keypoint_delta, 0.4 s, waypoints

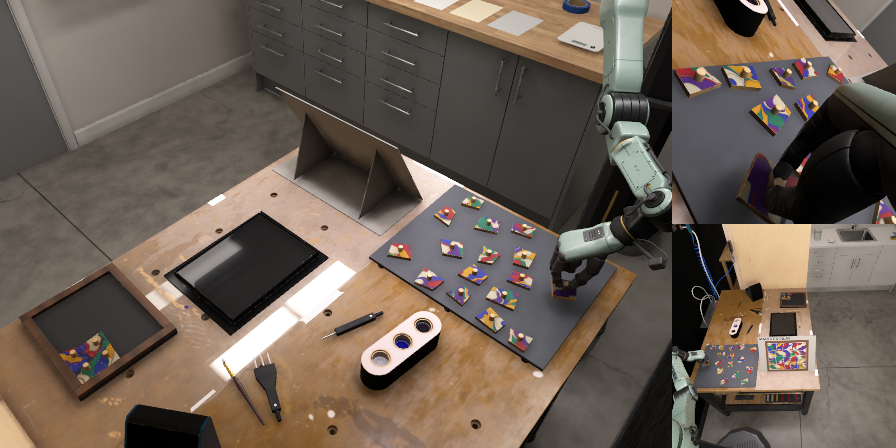R 527 954 801, 0 100 0, -97 0 22, 0, tips 19 43 149, 21 72 150, 8 52 86, -13 48 77. Base. Camera 1027, 0 69 72, 100 0 0

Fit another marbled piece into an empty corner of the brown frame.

R477474513500500502500500500t500501499i500499499m500500500r500500500 B500500500
